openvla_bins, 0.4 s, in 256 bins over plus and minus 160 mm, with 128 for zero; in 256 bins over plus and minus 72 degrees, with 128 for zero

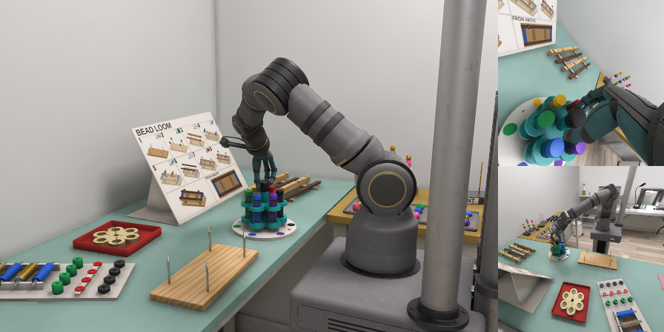R 40 46 1368, 1 97 23, 51 -20 84, 44, tips 13 11 105, 18 67 106, 3 67 105. Base. Camera 501, -1 -97 -23

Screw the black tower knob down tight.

128 128 128 128 127 128 115 128 132 128 128 124 128 128 123 128 128 128 128
